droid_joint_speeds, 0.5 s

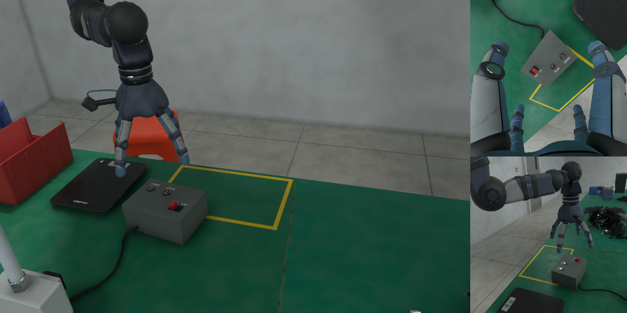R joints 28 9 96 0 -105 -118, 312 -166 196, 0 0 -100, 0 100 0, 150, tips 0 -86 147, 86 0 147, 0 87 147, -86 0 147. Torso joints 562. Base. Camera 830 -670 592, -45 72 -52, 86 50 -5

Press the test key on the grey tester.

done
